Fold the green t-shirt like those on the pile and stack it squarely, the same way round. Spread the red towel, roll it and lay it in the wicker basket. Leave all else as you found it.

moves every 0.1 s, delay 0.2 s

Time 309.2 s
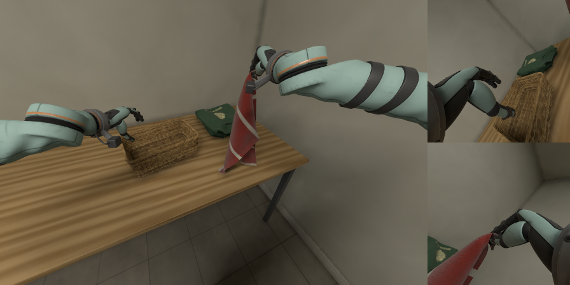C539 R531528367491564576493423564000t514532605i519543606m503536604e603529284 L439566346507588547487547413060t512497604i518424605m503425605e374543258 E500530

R501483497e498507505 L500482498e501491501
R501478497e496501503 L501477497e501488500
R501474497e494498503 L501474497e502488501
R501473498501500500500e494496502 L500473498e503487501
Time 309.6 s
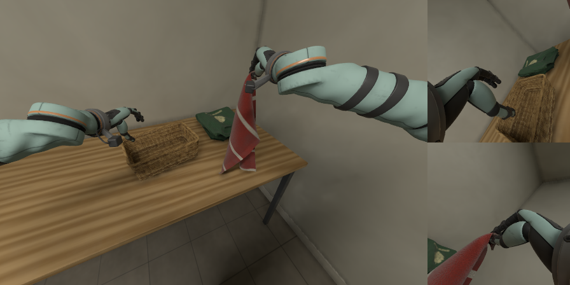C538 R531528368491564576493423564000t514532605i519543606m503536604e603535287 L439565348507588547488547413060t512497604i518424605m503425605e375545259 E500530

R501476499e494493501 L501476499e503486501
R500477500e494491500 L501477500e503485501
R501478500e494490500 L500478500501500500500e503485501
R501480499e495490500 L501480499e503486500
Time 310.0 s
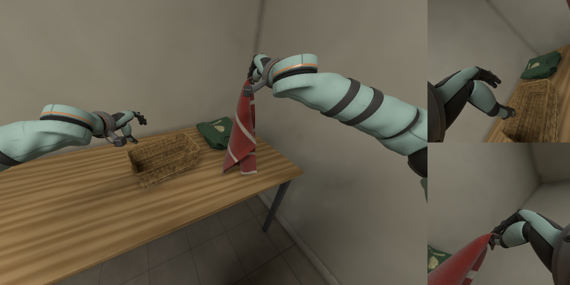C535 R531527374491564577493423563000t514532605i519543606m503536604e600543294 L439565353507588547487547413060t512497604i518424605m503425605e375550265 E500530

R500482499e495492500 L501482499e502487501
R500483499e495492500 L500482499e502488501
R500482499e494492500 L501482499e503488501
R501480499e494492500 L501481499e503486501
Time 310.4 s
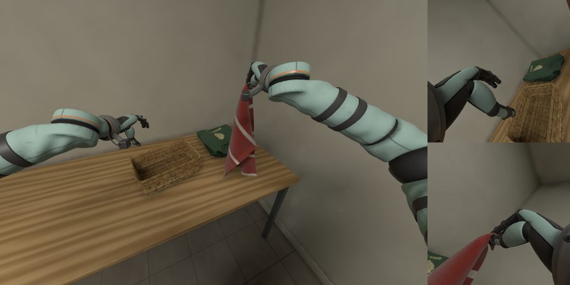C534 R531529378491564577493423563000t514532605i519543606m503536604e598548297 L439566357507588547487548413060t512497604i518424605m503425605e376552268 E500530

R501479499500500500500e493492501 L500478499e503485501
R501482499e493494501 L501482499499500500500e503488502
R501484499e492496501 L501484499e503489502
R501486500e492497501 L501485500e502488501
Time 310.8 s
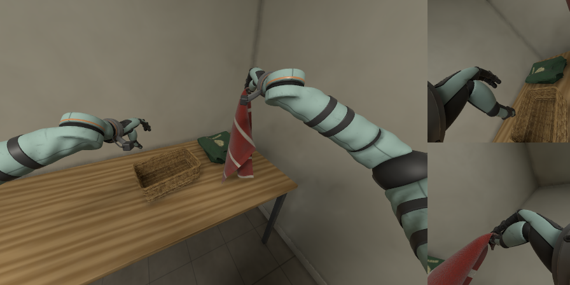C532 R531530381491564576493423563000t514532605i519543606m503536604e596554301 L438567361507588547487548413060t512497604i518424605m503425605e377555271 E500530

R501492500500500500500e491505502 L500491500e502495501
Re491510503 L500497499e502502502
R500499499500500500500
hold
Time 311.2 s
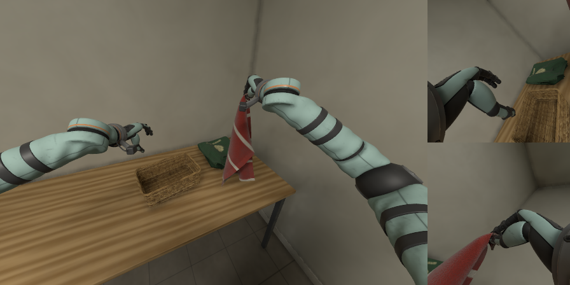C531 R531534384491564576493423564000t514532605i519543606m503536604e593561303 L438571363507588546487547413060t512497604i518424605m503425605e378559274 E500530

hold
hold
hold
hold
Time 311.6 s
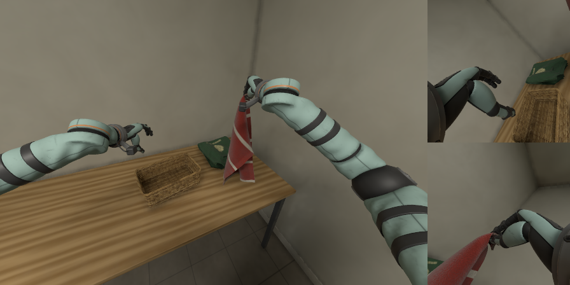C532 R531534384491564576493423564000t514532605i519543606m503536604e592563303 L438571363508588546487547413060t512497604i518424605m503425605e378559273 E500530

hold
hold
hold
hold
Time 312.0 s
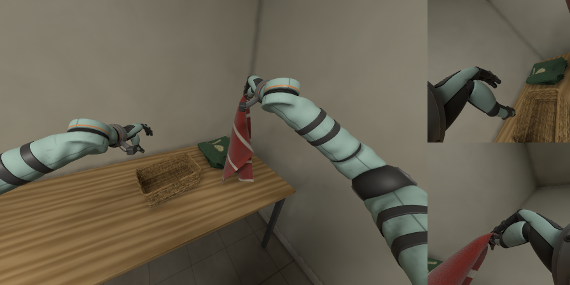C532 R531534384491564576493423564000t514532605i519543606m503536604e592562303 L438571363507588547487547413060t512497604i518424605m503425605e378559273 E500530

hold
hold
hold
hold
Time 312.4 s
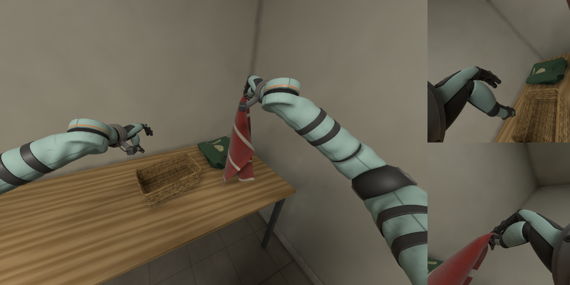C532 R531534384491564576493423564000t514532605i519543606m503536604e592562303 L438571363508588547487547413060t512497604i518424605m503425605e378559273 E500530

hold
hold
hold
hold
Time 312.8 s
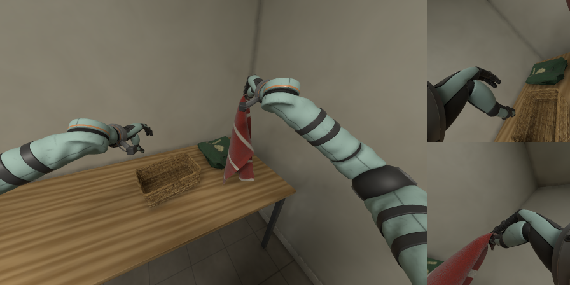C532 R531533384491564576493423564000t514532605i519543606m503536604e592562303 L438571363507588547487547413060t512497604i518424605m503425605e378559273 E500530

hold
hold
hold
hold
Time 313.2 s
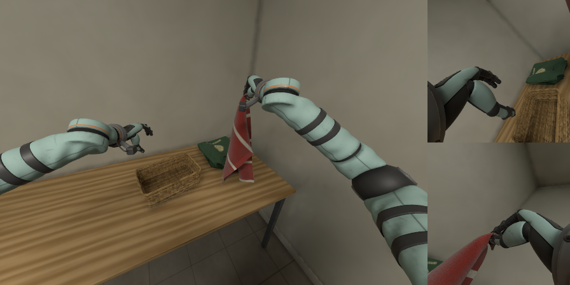C532 R531533384491564576493423564000t514532605i519543606m503536604e592562303 L438571363507588547487547413060t512497604i518424605m503425605e378559273 E500530

hold
hold
hold
hold
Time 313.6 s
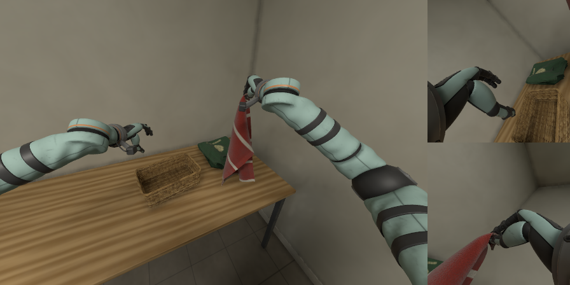C532 R531533384491564576493423564000t514532605i519543606m503536604e592562303 L438571363507588547487547413060t512497604i518424605m503425605e378559273 E500530

hold
hold
hold
hold
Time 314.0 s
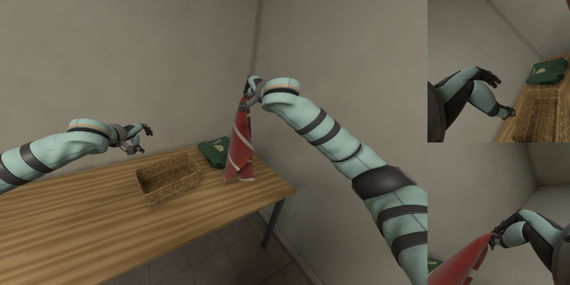C532 R531533384491564576493423564000t514532605i519543606m503536604e592562303 L438571363507588547487547413060t512497604i518424605m503425605e378559273 E500530

hold
hold
hold
hold
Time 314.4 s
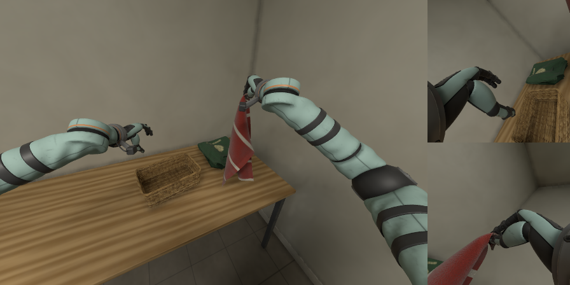C532 R531533384491564576493423564000t514532605i519543606m503536604e592562303 L438571363507588547487547413060t512497604i518424605m503425605e378559273 E500530

hold
hold
hold
hold
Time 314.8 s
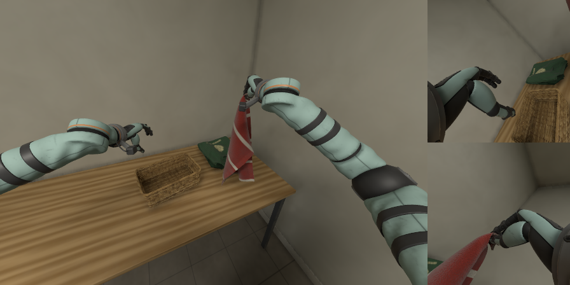C532 R531533384491564576493423564000t514532605i519543606m503536604e592562303 L438571363507588547487547413060t512497604i518424605m503425605e378559273 E500530

B499501501
B498506503
B496513505
B493520508
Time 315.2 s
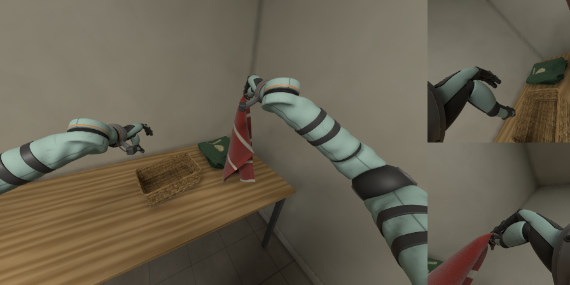C532 R531534384491564576493423564000t514532605i519543606m503536604e591562303 L438571363507588546487547413060t512497604i518424605m503425605e377559273 E500530

B490527512
B488533515
B487538517
B485543519
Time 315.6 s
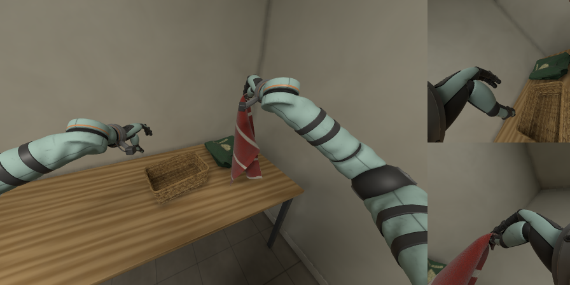C532 R530534383491564576493423564000t514532605i519543606m503536604e592562303 L438571362507588546487547413060t512497604i518424605m503425605e378559274 E500530

B482549521
B480554523
L498498497 B479557525
B478560527
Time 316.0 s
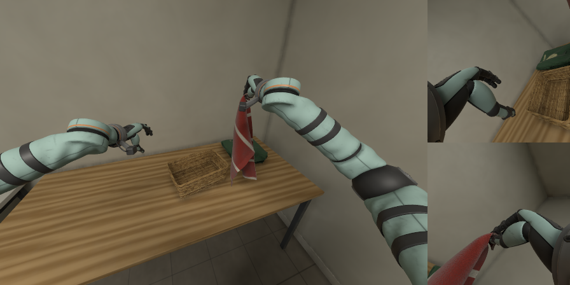C532 R531534383491564576493423564000t514532605i519543606m503536604e594562303 L438571362507588546487547413060t512497604i518424605m503425605e380559275 E500530

B477562528
B476564529
B476565529
B475567530
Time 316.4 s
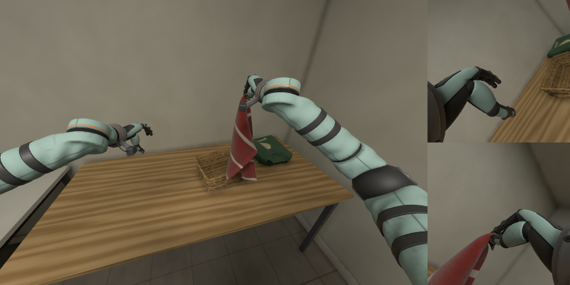C532 R531533383491564576492423564000t514532605i519543606m503536604e596562303 L439571362508588547487547413060t512497604i518424605m503425605e382559275 E500530

B475566530
B476565529
B477564528
B477561527
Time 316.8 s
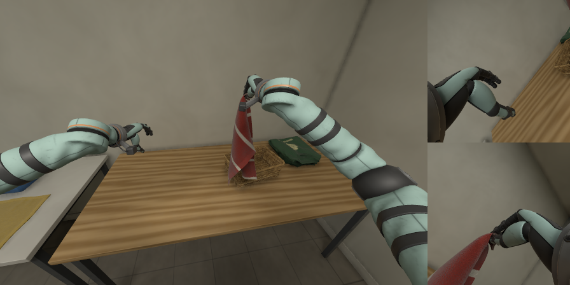C532 R531533383492564576492423564000t514532605i519543606m503536604e597562303 L439571363508588547487547413060t512497604i518424605m503425605e382559276 E500530

B478558526
B480554524
B482550522
B483546520
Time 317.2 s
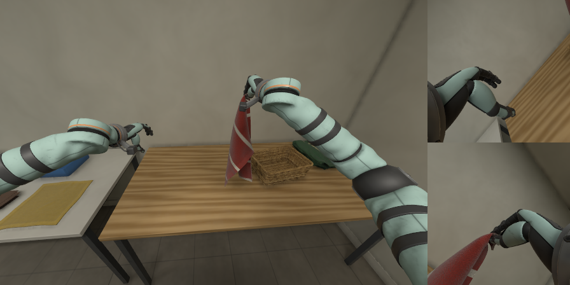C532 R531533384492564576492423564000t514532605i519543606m503536604e596562303 L439571363508588547487547413060t512497604i518424605m503425605e382559276 E500530

B485541518
B487535516
B490529513
B492523510
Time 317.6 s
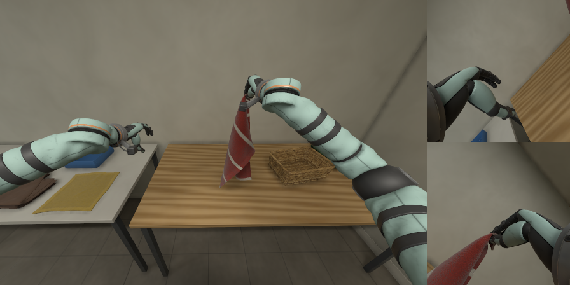C532 R531533384492564576492423564000t514532605i519543606m503536604e595562303 L439571363508588547487547413060t512497604i518424605m503425605e381559275 E500530

B494516507
B497509504
hold
hold
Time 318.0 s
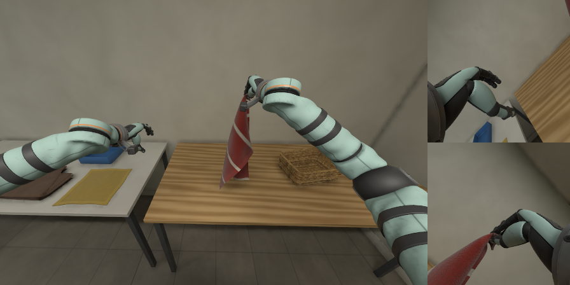C531 R532533384492564576492423564000t514532605i519543606m503536604e594563303 L439571363508588547487547413060t512497604i518424605m503425605e380559275 E500530

hold
hold
hold
hold
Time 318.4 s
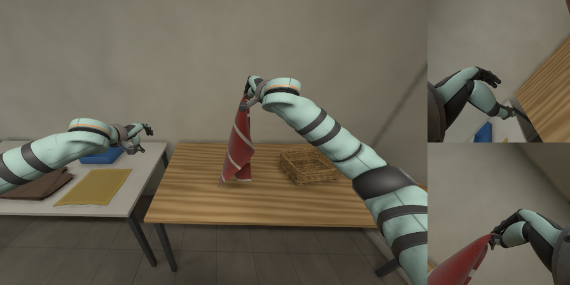C532 R531534384491564576493423564000t514532605i519543606m503536604e591562303 L439571363507588546487547413060t512497604i518424605m503425605e377559273 E500530

hold
hold
hold
hold
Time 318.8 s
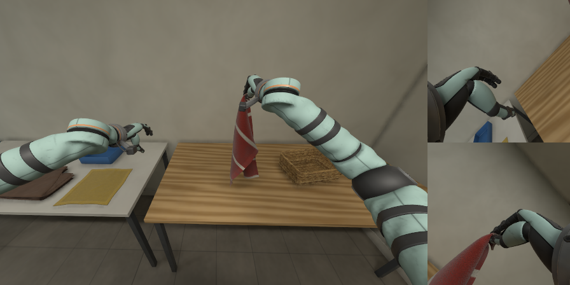C532 R531533384492564576492423564000t514532605i519543606m503536604e592562303 L439571363508588547487547413060t512497604i518424605m503425605e378559273 E500530

hold
hold
hold
hold
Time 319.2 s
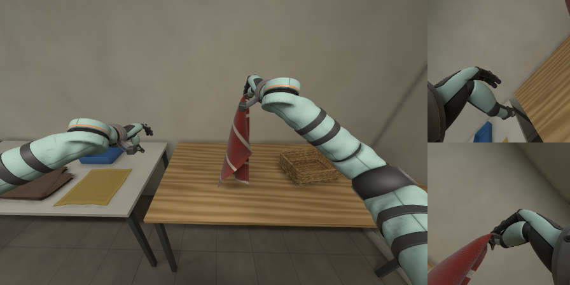C532 R531533384491564576493423564000t514532605i519543606m503536604e591562303 L438571363507588547487547413060t512497604i518424605m503425605e378559273 E500530

hold
hold
hold
hold
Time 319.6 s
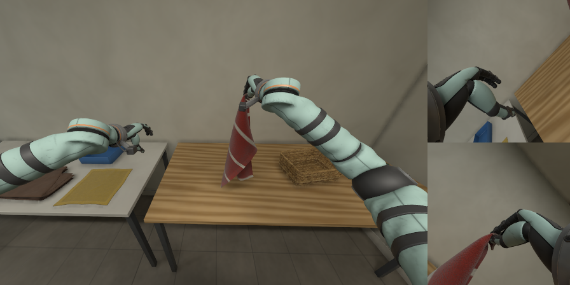C532 R531533384491564576493423564000t514532605i519543606m503536604e592562303 L439571363507588547487547413060t512497604i518424605m503425605e378559273 E500530

hold
hold
hold
hold
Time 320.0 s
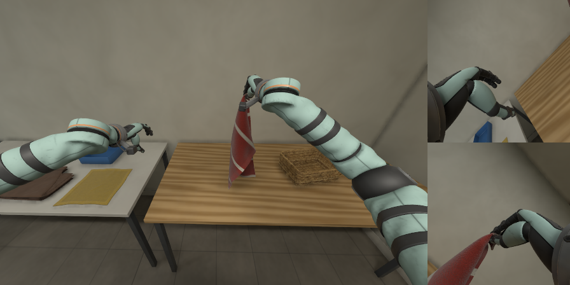C532 R531533384491564576493423564000t514532605i519543606m503536604e592562303 L439571363507588547487547413060t512497604i518424605m503425605e378559273 E500530

hold
hold
hold
hold
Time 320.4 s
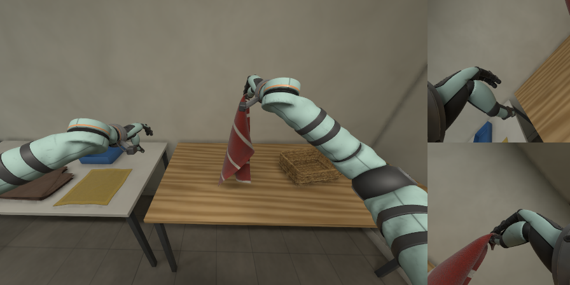C532 R531533384491564576493423564000t514532605i519543606m503536604e592562303 L439571363507588547487547413060t512497604i518424605m503425605e378559273 E500530

hold
hold
hold
hold
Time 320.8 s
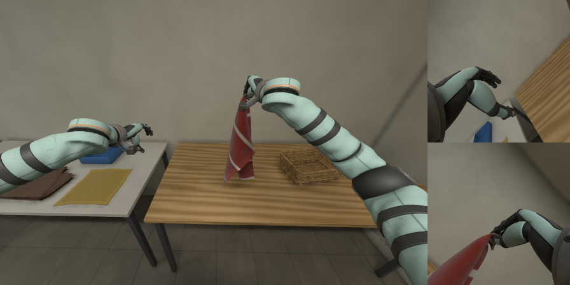C532 R531533384491564576493423564000t514532605i519543606m503536604e592562303 L439571363507588547487547413060t512497604i518424605m503425605e378559273 E500530

hold
hold
hold
hold
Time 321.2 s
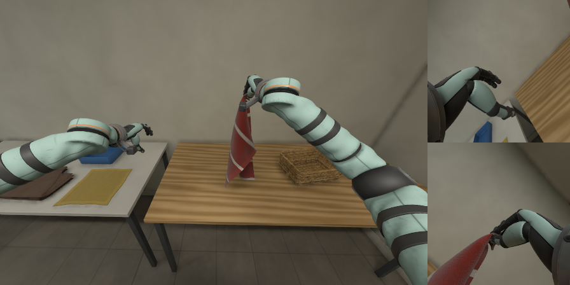C532 R531533384491564576493423564000t514532605i519543606m503536604e592562303 L439571363507588547487547413060t512497604i518424605m503425605e378559273 E500530

hold
hold
hold
hold
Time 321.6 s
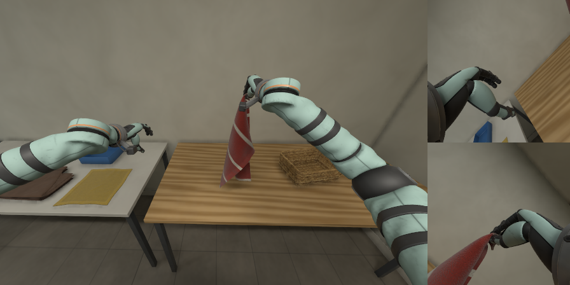C532 R531533384491564576493423564000t514532605i519543606m503536604e592562303 L439571363507588547487547413060t512497604i518424605m503425605e378559273 E500530

hold
hold
hold
hold
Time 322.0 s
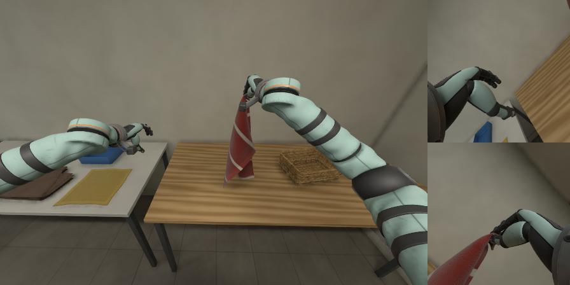C532 R531533384491564576493423564000t514532605i519543606m503536604e592562303 L439571363507588547487547413060t512497604i518424605m503425605e378559273 E500530

hold
hold
hold
hold
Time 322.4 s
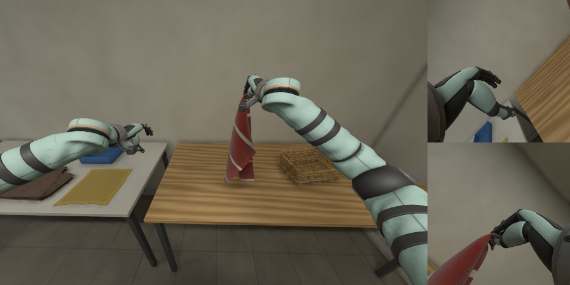C532 R531533384491564576493423564000t514532605i519543606m503536604e592562303 L439571363507588547487547413060t512497604i518424605m503425605e378559273 E500530

hold
hold
hold
hold
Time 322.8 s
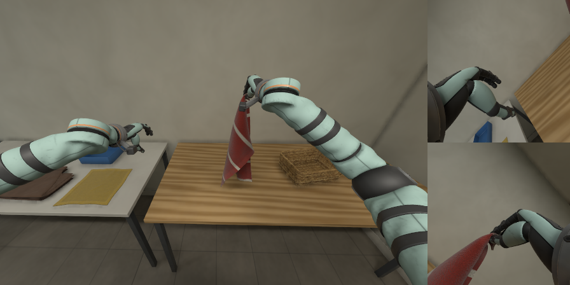C532 R531533384491564576493423564000t514532605i519543606m503536604e592562303 L439571363507588547487547413060t512497604i518424605m503425605e378559273 E500530

hold
hold
hold
hold
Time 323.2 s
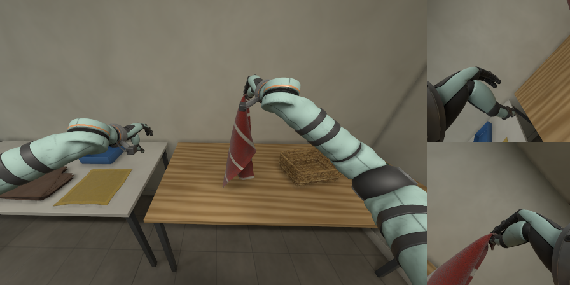C532 R531533384491564576493423564000t514532605i519543606m503536604e592562303 L439571363507588547487547413060t512497604i518424605m503425605e378559273 E500530

hold
hold
hold
hold
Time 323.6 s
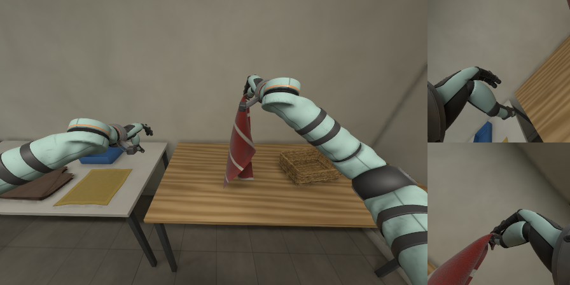C532 R531533384491564576493423564000t514532605i519543606m503536604e592562303 L439571363507588547487547413060t512497604i518424605m503425605e378559273 E500530

hold
hold
hold
hold
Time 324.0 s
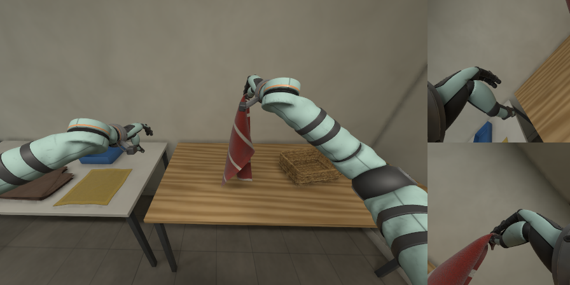C532 R531533384491564576493423564000t514532605i519543606m503536604e592562303 L439571363507588547487547413060t512497604i518424605m503425605e378559273 E500530

hold
hold
hold
hold
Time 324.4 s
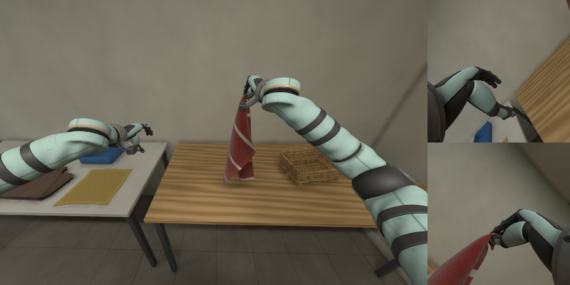C532 R531533384491564576493423564000t514532605i519543606m503536604e592562303 L439571363507588547487547413060t512497604i518424605m503425605e378559273 E500530

hold
hold
hold
hold
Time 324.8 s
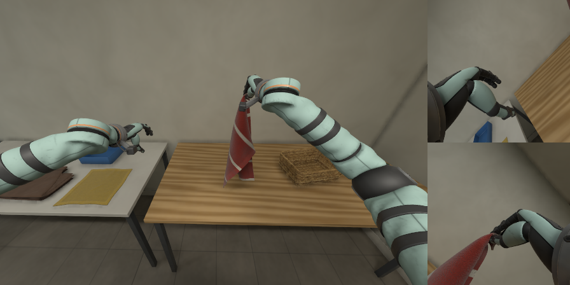C532 R531533384491564576493423564000t514532605i519543606m503536604e592562303 L439571363507588547487547413060t512497604i518424605m503425605e378559273 E500530

hold
hold
hold
hold
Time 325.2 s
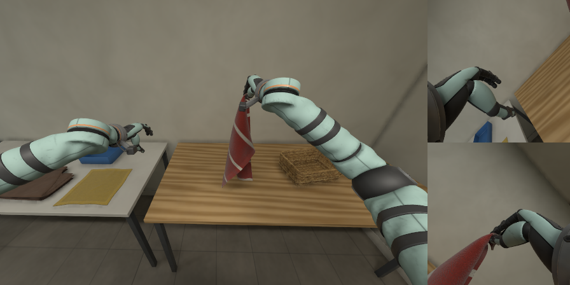C532 R531533384491564576493423564000t514532605i519543606m503536604e592562303 L439571363507588547487547413060t512497604i518424605m503425605e378559273 E500530

hold
hold
hold
hold
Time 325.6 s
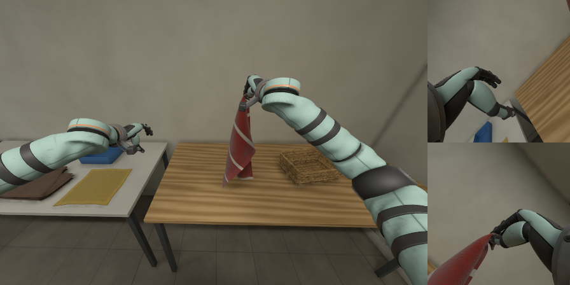C532 R531533384491564576493423564000t514532605i519543606m503536604e592562303 L439571363507588547487547413060t512497604i518424605m503425605e378559273 E500530

hold
hold
hold
hold
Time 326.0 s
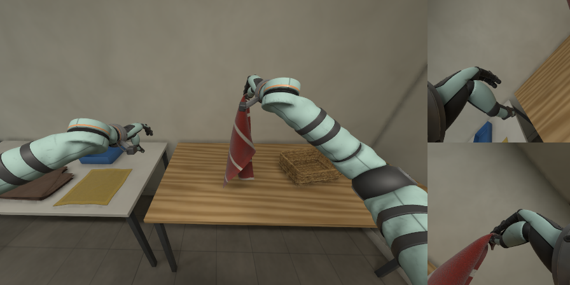C532 R531533384491564576493423564000t514532605i519543606m503536604e592562303 L439571363507588547487547413060t512497604i518424605m503425605e378559273 E500530

hold
hold
hold
hold
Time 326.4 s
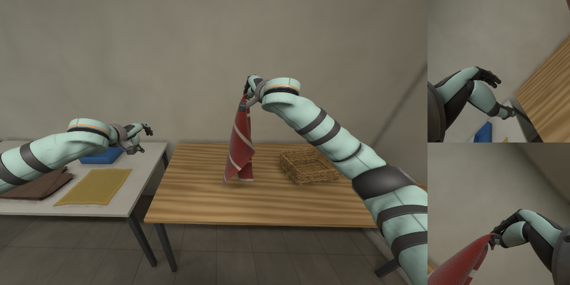C532 R531533384491564576493423564000t514532605i519543606m503536604e592562303 L439571363507588547487547413060t512497604i518424605m503425605e378559273 E500530

hold
hold
hold
hold
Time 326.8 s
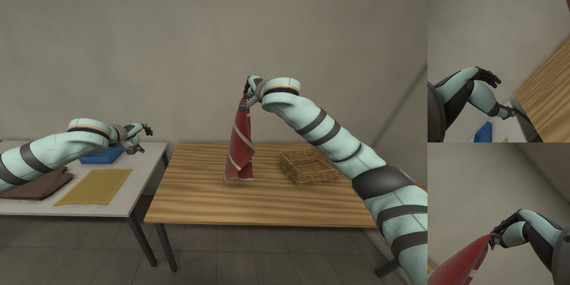C532 R531533384491564576493423564000t514532605i519543606m503536604e592562303 L439571363507588547487547413060t512497604i518424605m503425605e378559273 E500530

hold
hold
hold
hold
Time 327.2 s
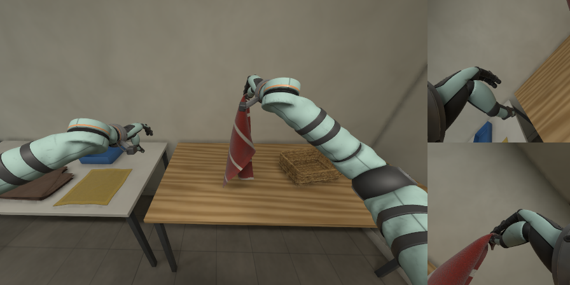C532 R531533384491564576493423564000t514532605i519543606m503536604e592562303 L439571363507588547487547413060t512497604i518424605m503425605e378559273 E500530

hold
hold
hold
hold
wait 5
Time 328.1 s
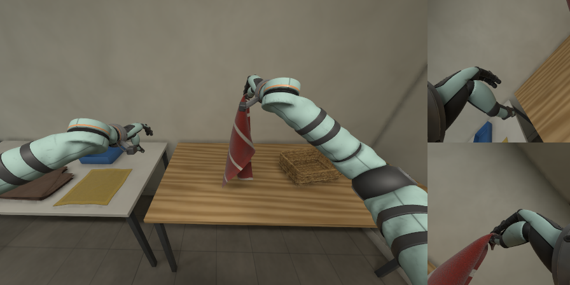C532 R531533384491564576493423564000t514532605i519543606m503536604e592562303 L439571363507588547487547413060t512497604i518424605m503425605e378559273 E500530

hold
hold
hold
hold
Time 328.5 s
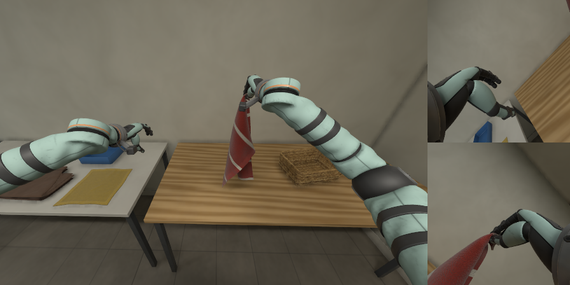C532 R531533384491564576493423564000t514532605i519543606m503536604e592562303 L439571363507588547487547413060t512497604i518424605m503425605e378559273 E500530

hold
hold
hold
hold
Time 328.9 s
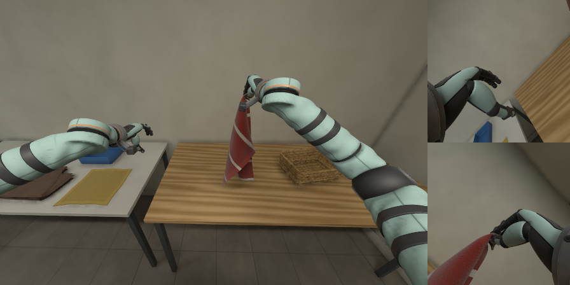C532 R531533384491564576493423564000t514532605i519543606m503536604e592562303 L439571363507588547487547413060t512497604i518424605m503425605e378559273 E500530

hold
L503501497502501501500t500495500i500504500m501504500
R501496499 L507504495503502501500i500505500m501505500
R501494498 L511510492506503502500t500497500i500501500m500501500
R501493498 L516516489509505504500t501490500i500505500m500503500
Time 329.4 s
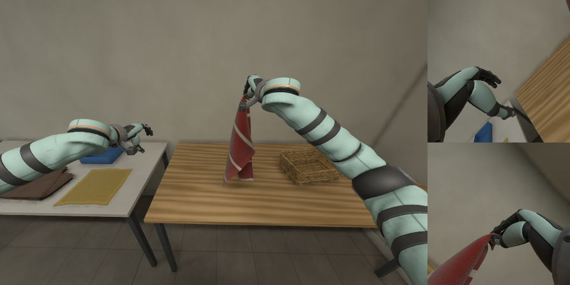C532 R531533384491564576493423564000t514532605i519543606m503536604e592562303 L439571363507588548487548413058t512496604i518425605m503425605e378559273 E500530

R501492498 L519520487511506505500t500499500i500501500m500501500
R501491498 L522522486512507505500t500493500i500505500m500503500
R501490499 L523523486513508505500t500503500i500499500m500501500
R501490499 L524523487513508505500
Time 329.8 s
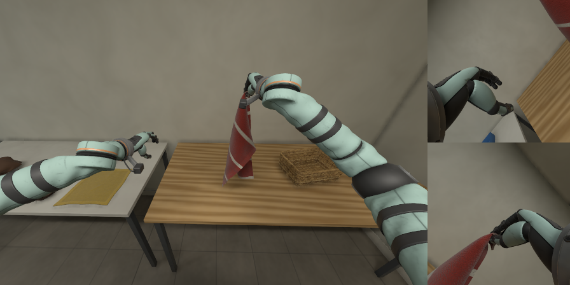C532 R531531384491564576492423564000t514532605i519543606m503536604e591561303 L445578359506581558478558421047t513489604i518430605m504429605e377567272 E500530

R500491498 L523523488513508505500m500499500
R501491498 L523522489513507505500
R501491498 L523522490513507505500
R501491498 L523522492513508505500
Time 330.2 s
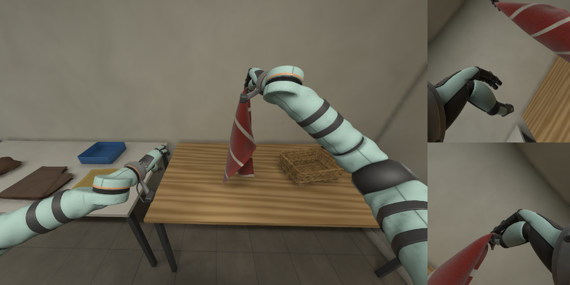C532 R531528384491564576493423564000t514532605i519543606m503536604e590559304 L455588354508569572465569437049t513491604i518429605m504430605e380582270 E500530

R501491499 L523522493513508505500e513528495
R501492499 L523522494513507505500
R500492498 L523520496513507505500
R500492498 L522519497513506506500
